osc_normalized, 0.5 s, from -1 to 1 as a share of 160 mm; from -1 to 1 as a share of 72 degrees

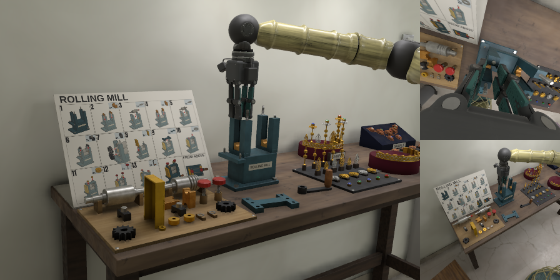R 768 -440 211, -1 -1 -100, -55 -84 1, 25. Base. Camera 369 740 400, 37 -90 -22, -92 -39 4

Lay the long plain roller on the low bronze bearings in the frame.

[0.001, 0.000, 0.151, 0.000, 0.000, 0.000, -0.16, 0.000, 0.000, 0.000]
